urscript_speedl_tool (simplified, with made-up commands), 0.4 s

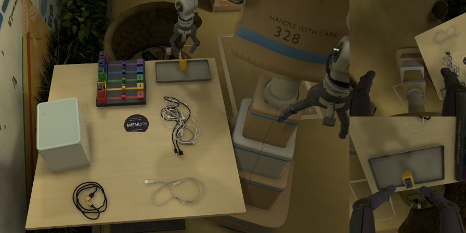R 53 1000 1049, 0 100 0, -99 0 14, 48, tips 0 -32 146, 0 32 146. L 343 667 440, 0 100 0, -95 0 30, 126, tips 0 75 146, 0 -74 147. Base. Camera 1124, 1 82 57, 100 -1 0

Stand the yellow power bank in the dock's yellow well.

right: speedl(in_tool([-0.005, 0.005, 0.037, 0.02, 0.01, -0.44]), a=5)
right: rq_move(182)
right: set_thumb([0.000, 0.017, 0.000])
right: set_index([0.000, -0.018, 0.000])
left: speedl(in_tool([0.000, 0.000, 0.000, 0.00, 0.00, 0.00]), a=5)
left: rq_move(0)
left: set_thumb([0.000, 0.000, 0.000])
left: set_index([0.000, 0.000, 0.000])
set_base([0.000, 0.000, 0.000])
